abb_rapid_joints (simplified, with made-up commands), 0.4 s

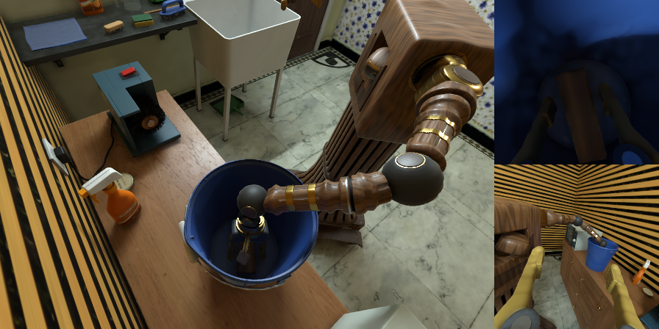R joints 143 20 10 101 -125 88 -129, 408 -87 419, -33 94 -7, 94 32 -8, 100. L joints 99 65 50 71 88 65 111, 453 600 58, -5 27 -96, 98 19 0, 72. Torso joints 430. Camera 482 793 745, 1 -58 -82, -99 -14 8
T_ROB_R: MoveAbsJ [143.2,20.2,10.5,101.2,-124.6,87.7,-128.8], v10, fine, tool0;
T_ROB_R: g_MoveTo 100.0;
T_ROB_L: MoveAbsJ [98.6,64.9,50.4,71.4,87.6,64.7,110.5], v10, fine, tool0;
T_ROB_L: g_MoveTo 71.8;
Set_torso [429.5];

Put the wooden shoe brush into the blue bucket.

T_ROB_L: MoveAbsJ [111.8,69.9,54.4,77.1,84.8,80.6,107.9], v300, fine, tool0;
